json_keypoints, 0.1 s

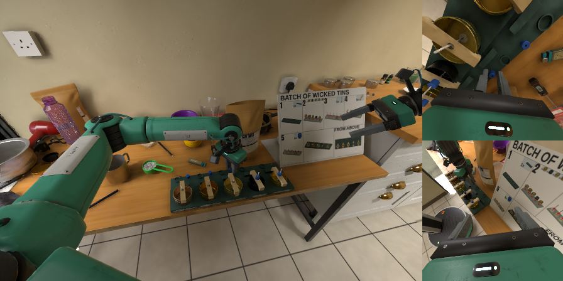R 697 -264 233, 3 77 -64, 100 -4 0, 100. L 582 85 30, 12 -7 -99, 51 86 0, 22. Base. Head 18 38. Camera 138 26 517, 75 24 -62, 31 -95 0
{"right": {"points": [693.4, -356.7, 309.5, 637.1, -261.8, 233.1, 756.9, -267.0, 232.6]}, "left": {"points": [567.6, 94.0, 148.7, 592.3, 103.1, 29.8, 571.1, 67.3, 29.9]}, "base": [0.0, 0.0, 0.000], "head": [0.313, 0.662]}

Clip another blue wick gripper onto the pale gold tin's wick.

{"left": {"points": [567.4, 93.1, 148.9, 586.7, 92.9, 30.0, 576.5, 75.7, 30.1]}, "head": [0.311, 0.663]}
